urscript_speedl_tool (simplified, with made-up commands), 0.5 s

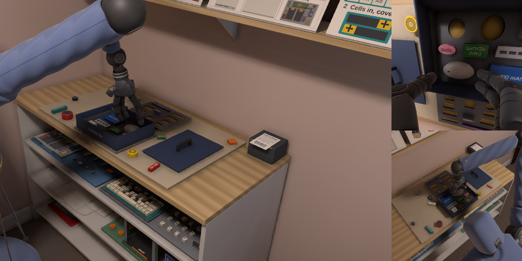R -218 696 1399, 22 98 -1, -73 17 66, 90, tips 0 -57 177, 15 55 178, -15 55 178. Base. Camera 782, 3 47 88, 100 -7 0

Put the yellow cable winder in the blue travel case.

speedl(in_tool([0.038, -0.062, -0.034, -0.11, -0.01, -0.40]), a=5)
rq_move(131)
set_thumb([0.000, 0.023, -0.001])
set_index([0.000, -0.021, -0.001])
set_middle([0.000, -0.019, -0.001])
set_base([0.000, 0.000, -0.002])
